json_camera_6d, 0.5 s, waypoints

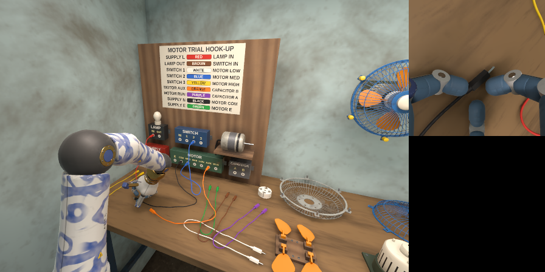R -287 274 801, -51 69 51, 3 -58 81, 22, tips 0 -19 132, 16 10 133, -16 10 133. Base. Camera 547, 2 -94 -33
{"arm": {"position": [-0.287, 0.274, 0.801], "rotation": [-0.861, -0.429, -0.275, 0.029, -0.581, 0.813], "gripper": 0.022, "thumb": [0.000, -0.019, 0.132], "index": [0.016, 0.010, 0.133], "middle": [-0.016, 0.010, 0.133]}, "base": [0.000, 0.000, 0.000]}

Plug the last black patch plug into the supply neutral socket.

{"arm": {"position": [-0.290, 0.288, 0.807], "rotation": [-0.859, -0.431, -0.275, 0.032, -0.583, 0.812], "gripper": 0.015, "thumb": [0.000, -0.014, 0.133], "index": [0.012, 0.007, 0.133], "middle": [-0.013, 0.007, 0.133]}, "base": [0.000, 0.000, 0.000]}
